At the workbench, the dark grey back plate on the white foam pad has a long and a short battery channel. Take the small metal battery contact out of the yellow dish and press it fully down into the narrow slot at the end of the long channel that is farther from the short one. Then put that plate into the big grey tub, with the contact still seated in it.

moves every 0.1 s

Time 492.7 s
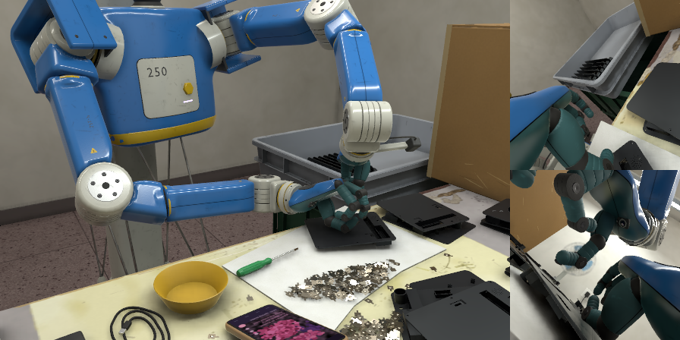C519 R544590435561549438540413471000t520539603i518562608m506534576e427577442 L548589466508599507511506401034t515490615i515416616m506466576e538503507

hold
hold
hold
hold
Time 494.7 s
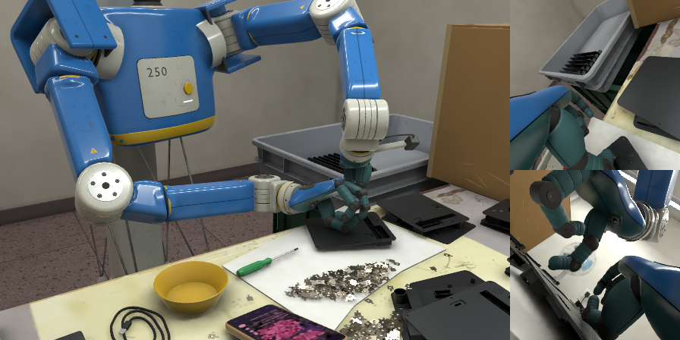C519 R544590435562549438540413471000t520539603i518562608m506534576e427577442 L550593465509599493507493400034t515490615i515416616m506466576e541501512

L501504500497501500500
L500504500
hold
L500501500
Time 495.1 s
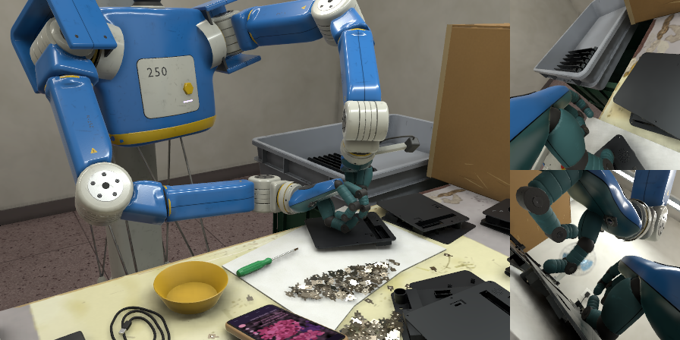C519 R544590435562549438540413471000t520539603i518562608m506534576e427577442 L550595465509599490506490401034t515490615i515416616m506466576e542501512

hold
hold
hold
hold
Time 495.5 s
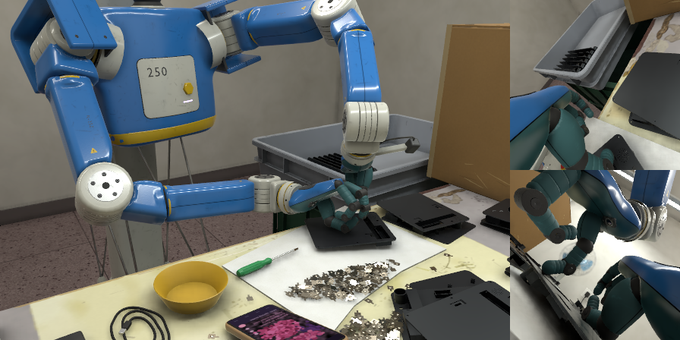C519 R544590435561549438540413471000t520539603i518562608m506534576e427577442 L550595465509599490506490401034t515490615i515416616m506466576e542501512

hold
hold
hold
hold
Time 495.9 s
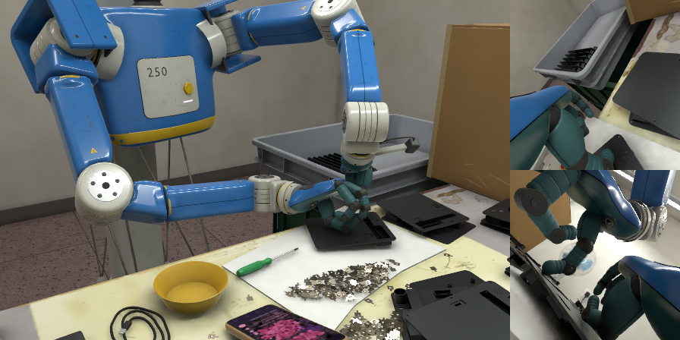C519 R544590435561549438540413471000t520539603i518562608m506534576e427577442 L550595465509599490506490401034t515490615i515416616m506466576e542501512

hold
hold
hold
hold
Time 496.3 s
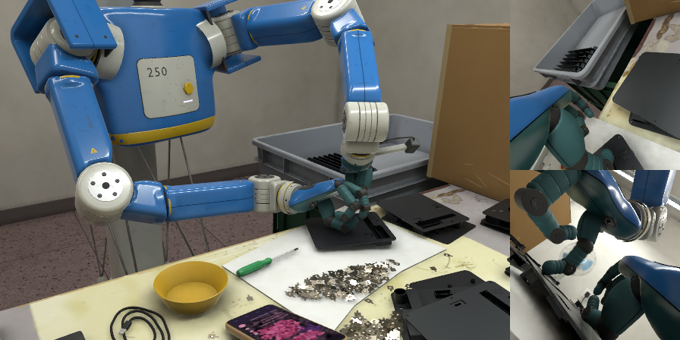C519 R544590435562549438540413471000t520539603i518562608m506534576e427577442 L550595465509599490506490401034t515490615i515416616m506466576e542501512

hold
hold
hold
hold
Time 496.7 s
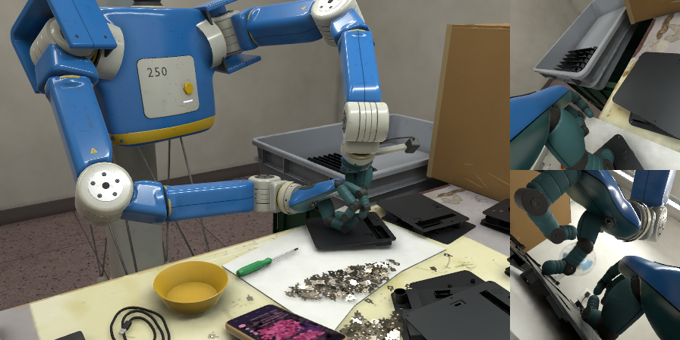C519 R544590435561549438540413471000t520539603i518562608m506534576e427577442 L550595465509599490506490401034t515490615i515416616m506466576e542501512

hold
hold
hold
hold
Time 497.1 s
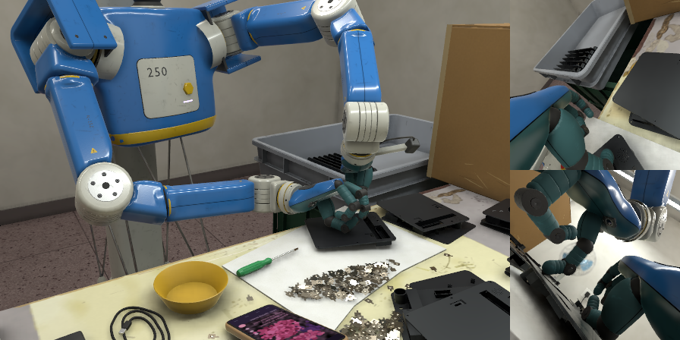C519 R544590435561549438540413471000t520539603i518562608m506534576e427577442 L550595465509599490506490401034t515490615i515416616m506466576e542501512

hold
hold
hold
hold
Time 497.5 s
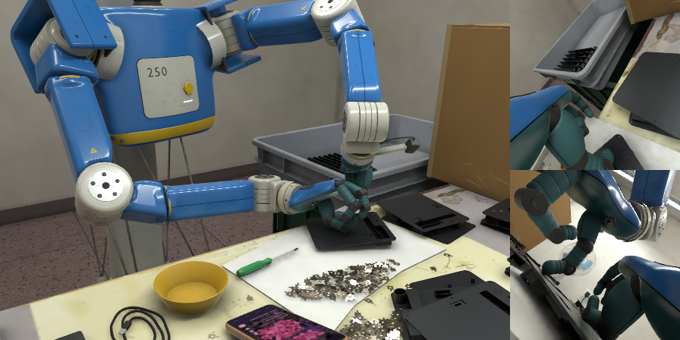C519 R544590435562549438540413471000t520539603i518562608m506534576e427577442 L550595465509599490506490401034t515490615i515416616m506466576e542501512

hold
hold
hold
hold
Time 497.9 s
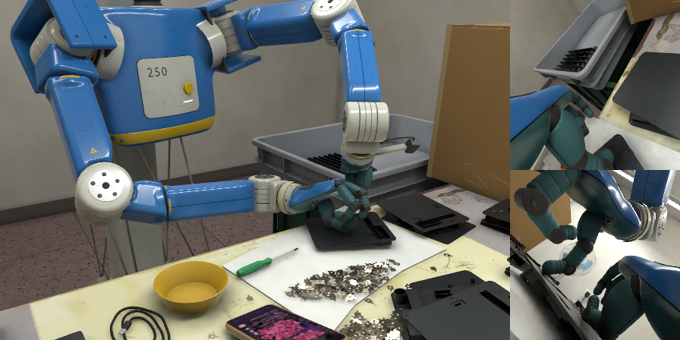C519 R544590435562549438540413471000t520539603i518562608m506534576e427577442 L550595465509599490506490401034t515490615i515416616m506466576e542501512

hold
hold
hold
hold
